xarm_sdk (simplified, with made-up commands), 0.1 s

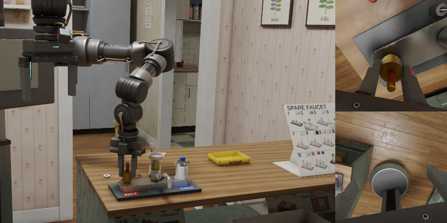R 600 -157 397, 0 0 -100, 0 -100 0, 110. L 454 237 70, 0 0 -100, 92 39 0, 32. Base. Camera 1434 -717 550, -64 75 -19, 76 65 4
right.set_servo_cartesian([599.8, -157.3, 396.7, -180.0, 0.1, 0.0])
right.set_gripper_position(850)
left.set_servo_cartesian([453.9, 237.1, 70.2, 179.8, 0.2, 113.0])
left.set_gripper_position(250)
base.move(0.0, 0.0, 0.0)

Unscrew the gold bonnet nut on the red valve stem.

right.set_servo_cartesian([599.3, -156.6, 397.2, -180.0, 0.0, 0.0])
left.set_servo_cartesian([453.8, 237.6, 71.0, 179.8, 0.2, 140.4])
left.set_gripper_position(180)
